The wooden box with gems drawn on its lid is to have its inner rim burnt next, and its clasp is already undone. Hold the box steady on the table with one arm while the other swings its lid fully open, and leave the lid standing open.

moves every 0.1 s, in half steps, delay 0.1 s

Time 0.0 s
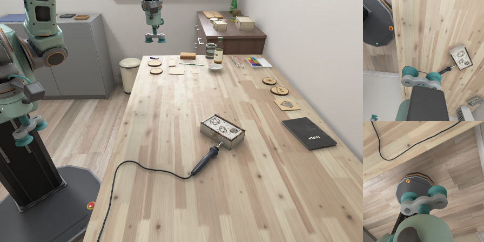C537 R420576342504600503483503402040e349510329 L476561453502600499599498487040e411492424

hold
R501504506504498495500 L509506495502502499500
R503510517510494489500 L521514488501506497500
R505518525518490483500 L532522479502508496500
R505522529522488478500 L540526474503510494500
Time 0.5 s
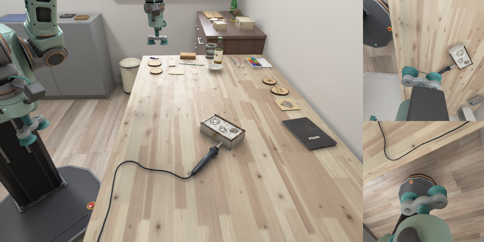C537 R420578345511599510488511401040e347513322 L480564451503600500599497484040e413493423

R506522534524488477500 L546530471503512494500
R506522538525488476500 L550534471505514493500
R506524538527486475500 L555538470504514491500
R508524537527486475500 L556540469504514491500
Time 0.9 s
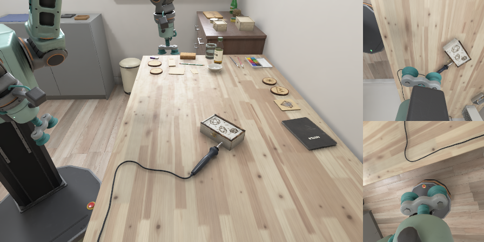C537 R422583353526592529500530404040e342522308 L491571444508600502596492474040e420499419

R507524535527486475500 L554540469504514491500e537536481
R508526537526486473500 L555540470504516491500e537538481
R510526536526486473500 L555540470504516491500e537538483
R509526534525486476500 L555542470504514491500
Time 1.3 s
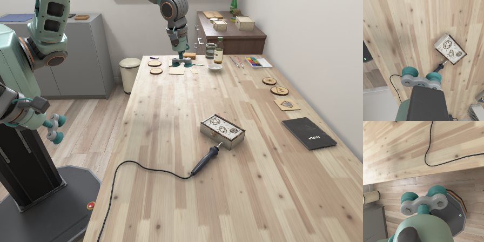C537 R424588361539579548517545412040e340536298 L503580437514599504592488463040e428507415

R507526535525486476500 L553544471504514491500
R507526535527488475500 L554544473504514491500
R509526534526488473500 L552546474504514491500
R509526534524486474500 L550548475504514491500
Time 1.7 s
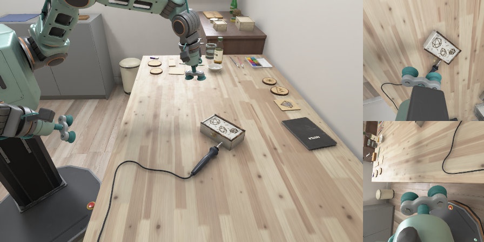C537 R426594368546560565535555424040e339551291 L515590431521598505587484453040e436515413

R510526533525486476500 L550548475504516491500
R510526533527486475500 L550550478505516493500
R510528533526486473500 L548552479503514494500
R510528533524488474500 L549554481504514491500
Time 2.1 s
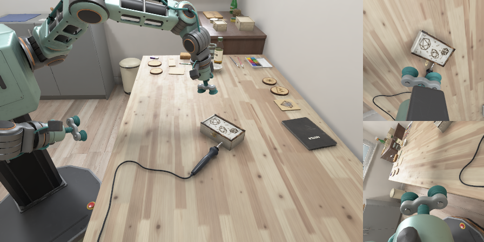C537 R428600375548538579553560440040e340568290 L526601426526596506580482443040e443525413

R509528534525488476500 L545556483504516491500e528556493
R510528533527486475500 L540558486504514491500e526556494
R509526532524486477500 L538556489502514492500e521552497
R509524527520490479500 L533552492503512494500
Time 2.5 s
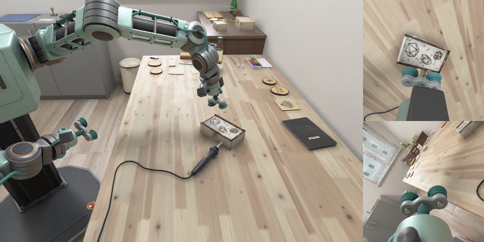C537 R430605382545517588567559454040e341581292 L534612423532595505573479435040e447534412

R509524527514494485500 L526546497503510494500
R511528531509496492500 L521540497503510494500
R510522524505498497500 L512528497
L504512500
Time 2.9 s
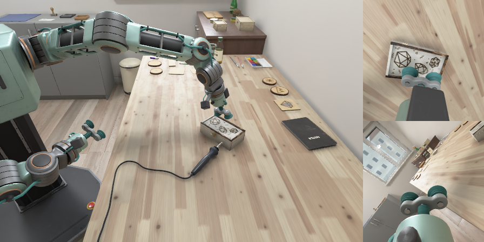C537 R433611388542504591574556463040e346594299 L540622422536593505567478429040e452544413

R499502503 L500500500499502498500
hold
hold
L499502498501500502500
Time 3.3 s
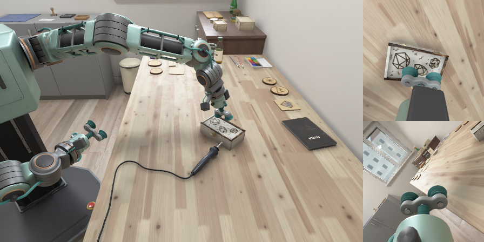C537 R433611388542504591574556463040e346594299 L540622421536593504566477428040e452545413

L493516492505500509500
L486528487508500518500
L487536489510502524500
L490536492509502523500
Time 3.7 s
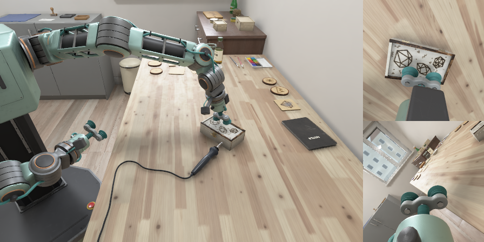C537 R433611388542504591574556463040e346594299 L538627419526596509567489427040e455549415

R500500500 L495524496505502513500
hold
hold
hold
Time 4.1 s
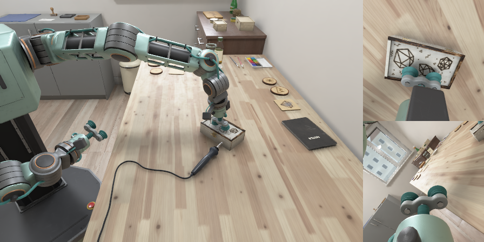C537 R433611388542504591574556463040e346594299 L537630419520597511567495426040e457552418

L500514500
L500530500
L500532500
L500524500
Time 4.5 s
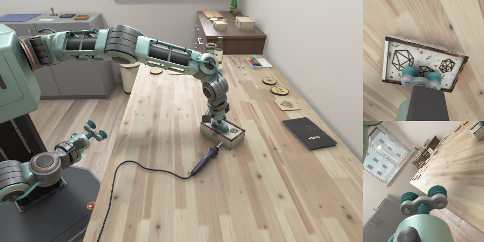C537 R433612388542504591574556463040e346594299 L537635419520597511567495426040e457555418

hold
L500506500
L500504500500500500460
hold
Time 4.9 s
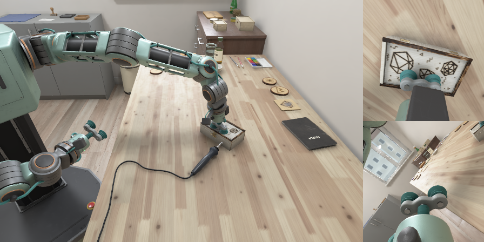C537 R433611388542504591574556463040e346594299 L537636419520597511567495426040e458556418

hold
hold
hold
hold
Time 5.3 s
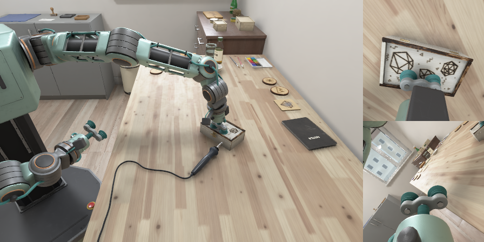C537 R433611388542504591574556463040e346594299 L537636419519598511567495426000e458556419

hold
hold
R501506502 L496500514
R499512503 L489502529
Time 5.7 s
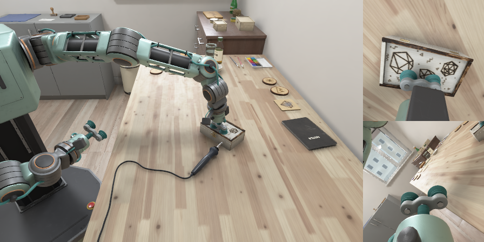C537 R433612388542504591574556463040e346594299 L537636420519598510567495426000e458555419

R499514505 L479502543
R499516505 L465502548503498498500e480484465
R499518505 L448502546503494498500e472484452
R499520505 L432502538503492498500
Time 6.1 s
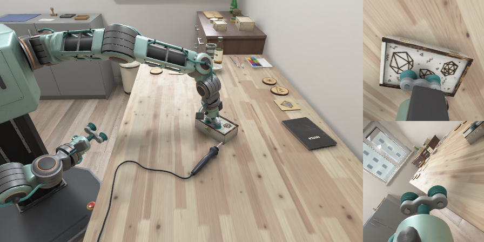C537 R432615389542504591574556463040e346596300 L529636429519598511568494427000e454551413

R500522507 L416502523503490498500
R501524509 L409502507502488499500
R500526512 L407502492502486499500
R500528512 L410502481502484499500
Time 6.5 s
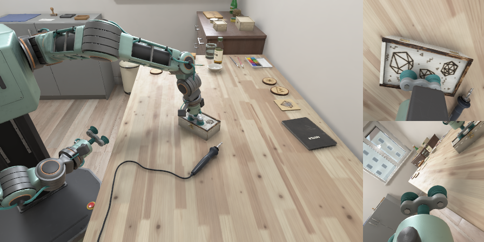C537 R432621391542504591574556463040e346599302 L510637432518598512574494433000e444545400

R500530512 L412500473502482499500e436484438
R501530513 L414500467502482499500e431488438
R502528515 L416500463502484499500e429488442
R502526515 L417500461502484499500e433478456
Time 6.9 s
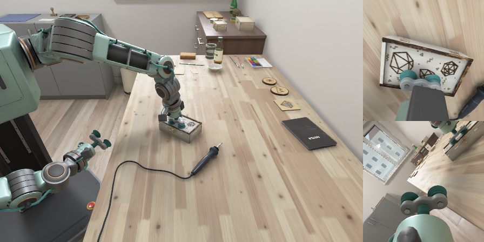C537 R432627394542504591574556463040e347603305 L491637425517598514582494443000e430542388

R502524515 L417502458502484499500e438456474
R503522517 L418502455502484499500e442442488
R505520516 L420502454503486501500e448440498
R506518515 L424502454503488501500e454444504
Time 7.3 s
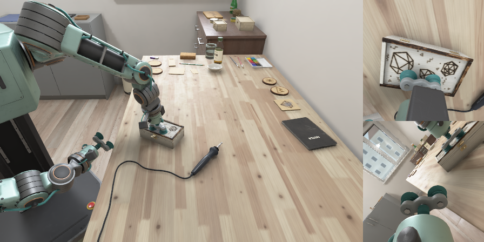C537 R433632397542504591574556463040e349606308 L474637416515597517588494453000e418530385

R505514513 L432502459503490501500e463450508
R505512513 L444502463503494501500e474460511
R504510511 L456502472503496501500e481470511
R505508509 L467500480503496501500e487478510
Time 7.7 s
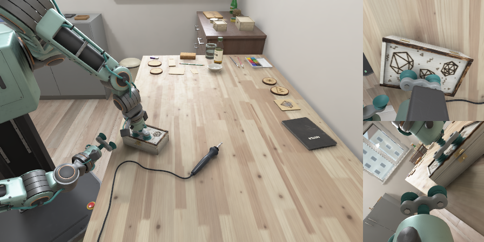C537 R434635400542504591574556463040e350607310 L461637409514597518590494458000e412521388

R503506505 L483500487e493490504
hold
L500502500502500499500
L501502502
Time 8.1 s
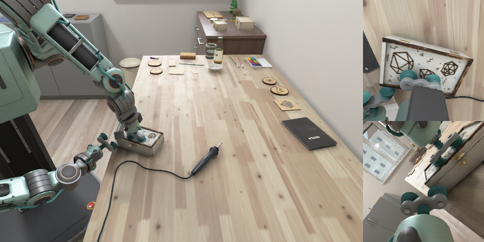C537 R434635401542504591574556463040e351608311 L459637407514597518591495459000e412519389

hold
R503500501
R513504506500498500500
R521510513
R520512518500498500500
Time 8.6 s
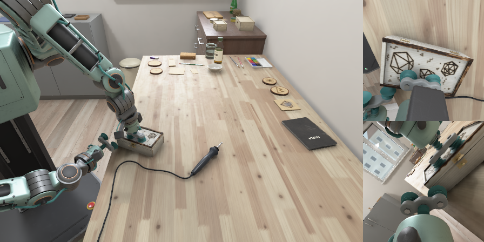C537 R436636402541504591574556464040e353608314 L459637407514597518591495459000e412519389

R514508520500498500460
R508506518
R505508513
R504508507
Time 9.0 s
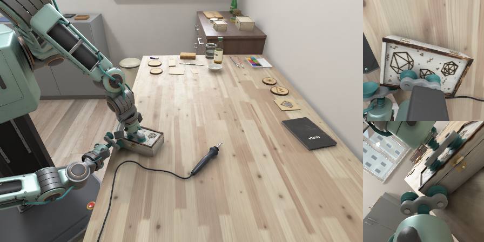C537 R439638406540504592575556465000e355609318 L459637407514597518591495458000e412519389

R503506501
R503506501
hold
hold
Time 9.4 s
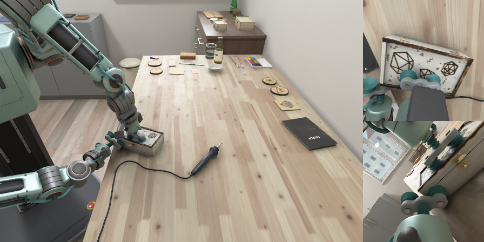C537 R439638406542504591574556463000e355610318 L459636407514597518591495459000e412519389

L500500500497500502500
L500496500490500503500e521480527
L501492502483500507500e539468551
L502488503478500510500e546464563
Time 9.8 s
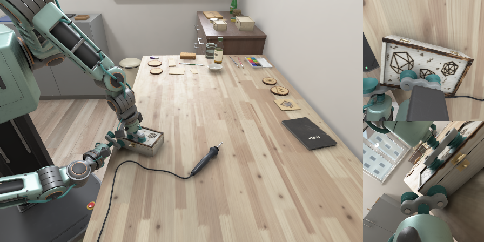C537 R439638406542504591574556463000e355609318 L459636407513598514591494459000e416516394

L503482505471500514500e551464572
L502480508467500515500
L503480510467500515500
L503482510467500515500
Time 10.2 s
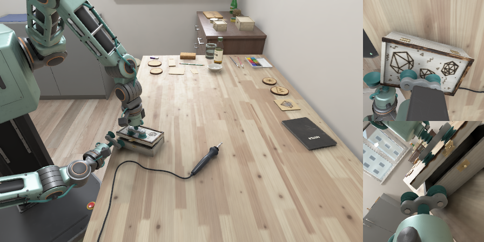C537 R439638406542505591574556463000e355609318 L459633408502600491592495460000e428509411

L504484511467500515500
L505486513467500515500
L506486515467500515500
L506488515467500515500
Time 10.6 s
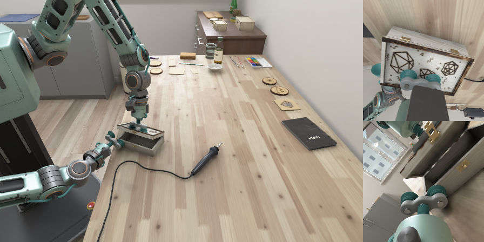C537 R439638407542505591574556463000e355609318 L460629410490593466592495461000e439509432

L506490518469500514500
L506492518469500514500
L507492519467500515500
L507494519467498515500
